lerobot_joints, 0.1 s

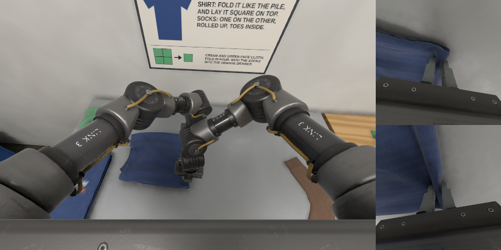R joints 76 -5 -125 100 -54 -21 17, 345 4 839, 1 9 -100, -9 -99 -9, 16. L joints 74 -17 -125 45 -63 7 -24, 532 -12 839, 0 9 -100, -6 -99 -9, 14. Torso joints 866. Base. Head 0 54. Camera 121 -1 1552, 58 0 -81, 0 -100 0
{"right_j1.pos": 75.9, "right_j2.pos": -4.6, "right_j3.pos": -124.8, "right_j4.pos": 100.3, "right_j5.pos": -53.8, "right_j6.pos": -21.0, "right_j7.pos": 17.2, "right_grip.pos": 14, "left_j1.pos": 74.5, "left_j2.pos": -16.9, "left_j3.pos": -124.6, "left_j4.pos": 45.3, "left_j5.pos": -62.8, "left_j6.pos": 7.1, "left_j7.pos": -24.4, "left_grip.pos": 13, "t1.pos": 865.8, "forward.pos": 0.0, "left.pos": 0.0, "turn_left.pos": 0.0, "pan.pos": 0.1, "tilt.pos": 54.4}

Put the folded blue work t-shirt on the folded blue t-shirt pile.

{"right_j1.pos": 75.7, "right_j2.pos": -4.7, "right_j3.pos": -124.9, "right_j4.pos": 99.8, "right_j5.pos": -53.6, "right_j6.pos": -20.9, "right_j7.pos": 16.9, "right_grip.pos": 7, "left_j1.pos": 74.2, "left_j2.pos": -16.8, "left_j3.pos": -124.9, "left_j4.pos": 45.1, "left_j5.pos": -62.5, "left_j6.pos": 7.1, "left_j7.pos": -24.7, "left_grip.pos": 7, "t1.pos": 865.2, "forward.pos": 0.0, "left.pos": 0.0, "turn_left.pos": 0.0, "pan.pos": 0.1, "tilt.pos": 54.4}
